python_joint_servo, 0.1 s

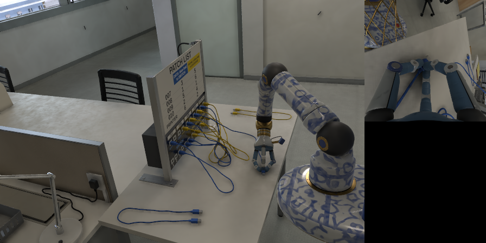R joints 41 62 -13 93 -148 -78 64, 329 -181 18, -15 77 -62, 79 47 39, 5, tips 0 -13 144, 3 2 139, -11 9 145. Torso joints 562. Base. Camera 69 1019 938, 41 -78 -47, -91 -41 -12
arm.servo_j([0.718, 1.086, -0.220, 1.631, -2.578, -1.368, 1.121])
arm.gripper.move(0.005)
arm.move_thumb(0.000, -0.013, 0.144)
arm.move_index(0.003, 0.002, 0.139)
arm.move_middle(-0.011, 0.009, 0.145)
torso.move(0.562)
base.move(0.000, 0.000, 0.000)

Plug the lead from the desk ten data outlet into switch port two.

arm.servo_j([0.713, 1.055, -0.227, 1.649, -2.581, -1.379, 1.124])
arm.gripper.move(0.002)
arm.move_thumb(0.000, 0.004, 0.134)
arm.move_index(-0.006, -0.003, 0.133)
arm.move_middle(0.011, -0.011, 0.126)
